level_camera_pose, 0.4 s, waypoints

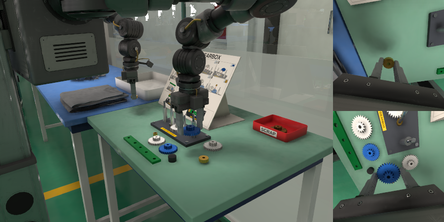R 59 332 769, 0 100 1, 86 -1 51, 62. L -161 326 1145, 0 100 0, 14 0 -99, 28. Base. Camera 1220, -2 33 94, 100 5 0
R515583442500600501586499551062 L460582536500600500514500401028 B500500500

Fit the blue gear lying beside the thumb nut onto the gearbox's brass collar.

R512573465500600500585500553053 L460582536500600500514500401000
